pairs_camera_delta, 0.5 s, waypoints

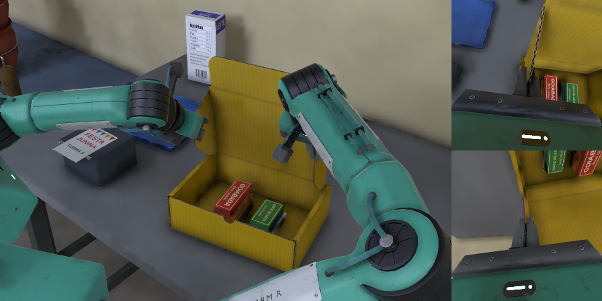R 176 6 1064, 23 49 84, -88 -26 39, 3. L -62 -39 1188, 36 21 91, 86 29 -41, 3. Base. Camera 838, 0 -82 -57

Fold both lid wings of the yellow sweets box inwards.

R: position x=-27 y=+51 z=-9 rotation rx=+19.0 ry=+8.1 rz=-5.1 grip=-3 | L: position x=-11 y=+48 z=-3 rotation rx=+17.5 ry=+3.4 rz=-11.4 grip=-2 | base forward=+0 left=+0 turn_left=+0.0
